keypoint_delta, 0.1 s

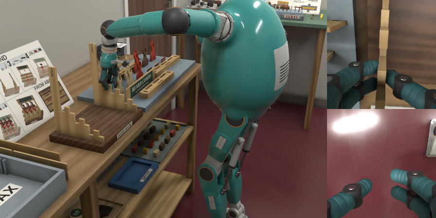R 532 1096 2103, 1 100 2, -54 2 -84, 21, tips 0 -20 146, 12 18 146, -12 18 146. L -226 607 1495, -11 99 8, -39 3 -92, 3, tips 0 11 145, 12 -10 146, -12 -9 146. Base. Camera 1586, 0 43 90, 100 1 0

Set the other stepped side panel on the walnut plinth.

R500500500503500504498500496t500500500i500500500m500500500 L500506500502501504498501496t500478489i500517492m500517492 B500500500
